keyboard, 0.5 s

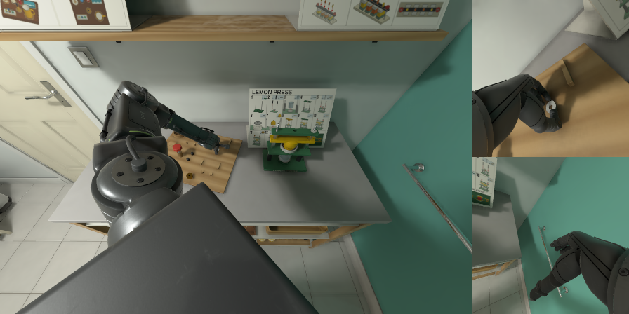R 501 256 66, 0 100 0, 74 0 67, 81, tips 13 -10 103, 18 89 104, 3 90 105, -11 90 102, -24 88 86. L -100 651 555, 0 100 0, -3 0 -100, 11, tips 14 -23 90, 14 -55 92, 5 -36 63, -8 -34 55, -18 -33 50. Base. Head 48 52. Camera 662, 0 79 61, 100 0 0

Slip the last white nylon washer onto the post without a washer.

L> x4 thumb 0 -2 0 index 1 3 -1
